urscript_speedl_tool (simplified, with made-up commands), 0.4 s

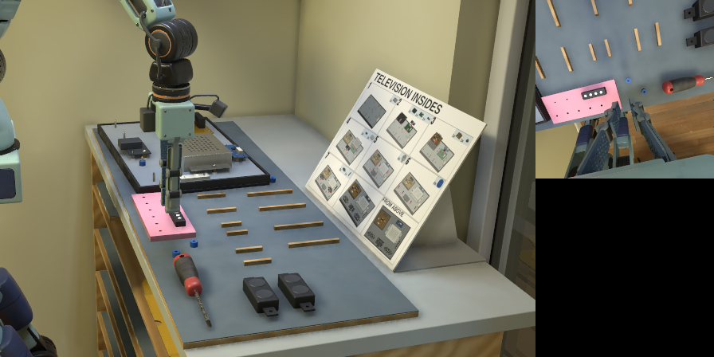R -150 541 1333, -1 100 1, 33 1 -94, 22. Base. Camera 644, 1 35 94, 100 -4 0

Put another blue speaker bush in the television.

speedl(in_tool([-0.006, 0.116, 0.082, 0.00, -0.01, 0.07]), a=5)
rq_move(208)
set_base([0.000, 0.000, 0.000])
